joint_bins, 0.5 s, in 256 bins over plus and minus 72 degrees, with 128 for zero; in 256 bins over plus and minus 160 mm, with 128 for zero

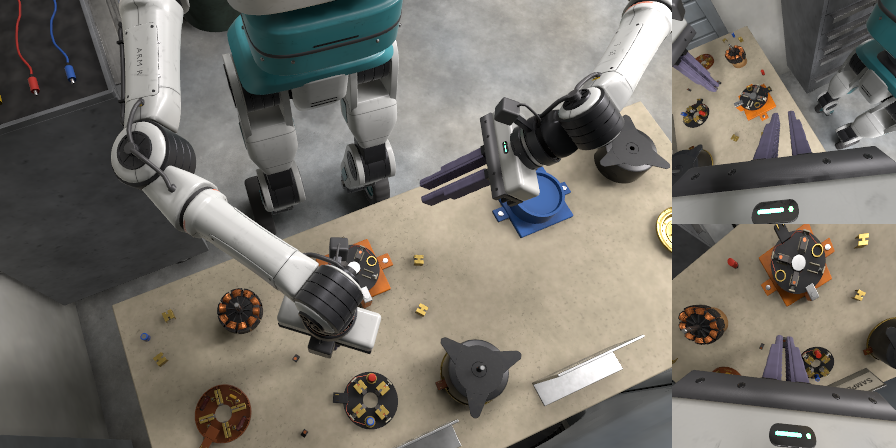R joints 77 17 -69 57 -110 97 -110, 599 -156 919, 0 0 -100, 56 83 0, 7. L joints 85 45 -84 97 -60 70 -59, 438 62 1002, -17 -62 -77, -96 27 0, 17. Torso joints 382. Base. Camera 747 -206 1788, -35 13 -93, 30 95 1

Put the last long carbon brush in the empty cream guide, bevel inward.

127 128 131 139 128 133 172 0 128 128 128 128 128 128 128 33 128 128 128 128
